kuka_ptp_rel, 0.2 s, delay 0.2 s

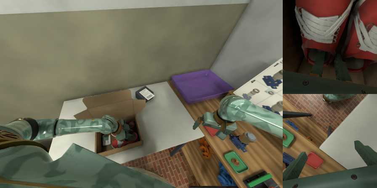R joints 69 48 -87 108 101 -98 91, 408 -220 197, 0 0 -100, 0 100 0, 110. L joints 16 53 -63 111 51 -45 10, 314 174 50, 28 -45 -85, 84 54 -1, 24. Torso joints 484. Base. Camera 102 27 701, 64 23 -74, 33 -94 0

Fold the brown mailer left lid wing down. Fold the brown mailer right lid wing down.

L: PTP_REL {A1 2.67, A2 3.83, A3 1.64, A4 7.90, A5 4.34, A6 -6.04, A7 4.81}
